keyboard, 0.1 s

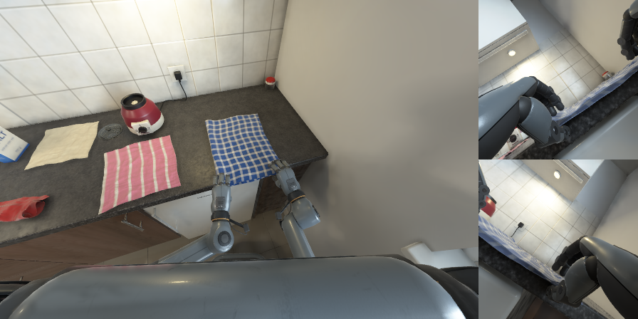R 144 600 363, -29 58 76, -19 -81 55, 28, tips 17 24 123, 25 67 125, 6 68 125, -14 68 121. L -56 601 305, -5 57 82, 3 82 -57, 28, tips 17 -24 123, 26 -69 124, 6 -69 124, -14 -67 121. Base. Head -2 55. Camera 1511, 0 82 57, 100 0 0

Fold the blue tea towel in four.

R> r1 s1 x8 middle 0 -1 0 L> r1 s1 x7 thumb 0 -3 0 index 0 1 0 middle 0 2 0
